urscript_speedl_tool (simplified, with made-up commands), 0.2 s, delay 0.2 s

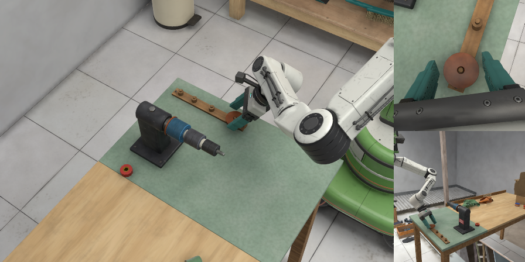R 65 1218 953, -61 79 8, 13 0 99, 71. Base. Camera 1256, -3 80 59, 100 4 0

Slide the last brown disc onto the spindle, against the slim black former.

speedl(in_tool([0.000, 0.000, 0.000, 0.00, 0.00, -0.02]), a=5)
rq_move(63)
set_base([0.000, 0.000, 0.00])
